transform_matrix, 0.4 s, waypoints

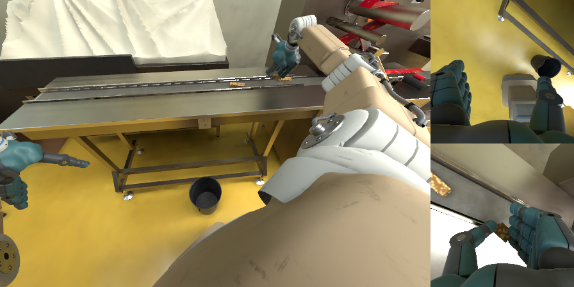R 491 -871 991, 36 -35 -86, -19 -93 30, 27, tips 0 -26 179, 43 27 184, 14 27 184, -14 27 184, -43 27 184. L 658 241 880, 0 0 -100, 0 -100 0, 156, tips 0 97 180, 43 -93 183, 14 -93 183, -14 -93 183, -43 -93 183. Camera 87 -56 1371, 47 -42 -78, -66 -75 0
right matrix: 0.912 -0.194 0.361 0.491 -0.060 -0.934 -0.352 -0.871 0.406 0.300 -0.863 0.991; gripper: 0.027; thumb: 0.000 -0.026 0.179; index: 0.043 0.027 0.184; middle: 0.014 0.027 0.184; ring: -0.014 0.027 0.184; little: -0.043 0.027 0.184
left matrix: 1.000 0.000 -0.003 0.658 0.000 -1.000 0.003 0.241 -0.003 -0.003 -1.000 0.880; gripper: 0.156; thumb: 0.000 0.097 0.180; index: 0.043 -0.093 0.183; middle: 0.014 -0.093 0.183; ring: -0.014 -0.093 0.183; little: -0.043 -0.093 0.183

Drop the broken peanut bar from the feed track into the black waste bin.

right matrix: 0.982 -0.084 0.169 0.455 -0.042 -0.970 -0.240 -0.779 0.185 0.229 -0.956 1.000; gripper: 0.011; thumb: 0.000 -0.019 0.177; index: 0.043 0.023 0.182; middle: 0.014 0.023 0.182; ring: -0.014 0.023 0.182; little: -0.043 0.024 0.183
left matrix: 1.000 0.000 -0.001 0.658 0.000 -1.000 0.002 0.242 -0.001 -0.002 -1.000 0.880
